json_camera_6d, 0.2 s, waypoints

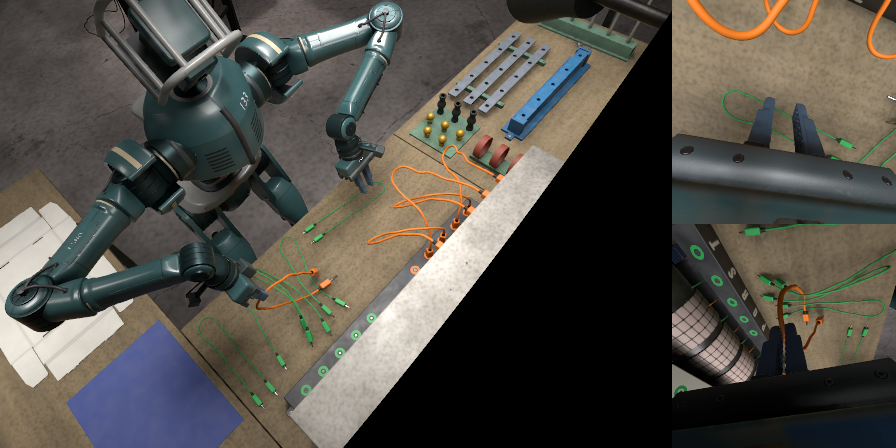R -172 159 974, 43 42 80, -62 -50 60, 5. L 86 -109 1210, 36 64 68, -61 71 -35, 22. Base. Camera 1134, -9 -50 -86
{"right": {"position": [-0.172, 0.159, 0.974], "rotation": [-0.653, 0.756, -0.041, -0.621, -0.504, 0.600], "gripper": 0.005}, "left": {"position": [0.086, -0.109, 1.210], "rotation": [0.712, 0.290, -0.639, -0.605, 0.715, -0.350], "gripper": 0.022}, "base": [0.000, 0.000, 0.000]}

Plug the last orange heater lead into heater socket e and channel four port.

{"right": {"position": [-0.174, 0.128, 0.916], "rotation": [-0.756, 0.592, 0.281, -0.333, -0.717, 0.613], "gripper": 0.006}, "left": {"position": [0.086, -0.109, 1.209], "rotation": [0.712, 0.290, -0.639, -0.605, 0.715, -0.350], "gripper": 0.022}, "base": [0.000, 0.000, 0.000]}
